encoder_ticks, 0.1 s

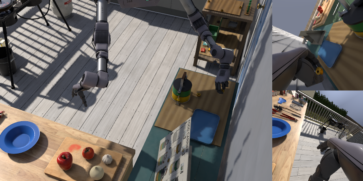R joints 53 6 33 -20 -109 142, 577 -417 260, 13 -3 -99, -84 -53 -9, 96, tips 15 -12 123, 26 105 124, 5 106 125, -16 106 122, -40 102 103. L joints 6 32 84 53 -49 -64, 535 462 168, 33 24 -91, -70 71 -6, 21, tips 14 -28 125, 22 -64 125, 5 -64 126, -12 -43 56, -28 -40 51. Torso joints 708. Base. Camera 1764 -277 1500, -70 11 -71, 15 99 1
2648,2116,2428,1821,812,3661,96,15,-12,123,26,105,124,5,106,125,-16,106,122,-40,102,103,2117,2415,3009,2652,1489,1324,21,14,-28,125,22,-64,125,5,-64,126,-12,-43,56,-28,-40,51,708,0,0,2048

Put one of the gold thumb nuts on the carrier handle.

2647,2118,2430,1822,812,3659,96,15,-12,123,26,105,124,5,106,125,-16,106,122,-40,102,103,2116,2413,3011,2649,1489,1326,6,15,-40,122,22,-59,124,5,-57,123,-12,-42,56,-27,-40,51,708,-1,-39,2047
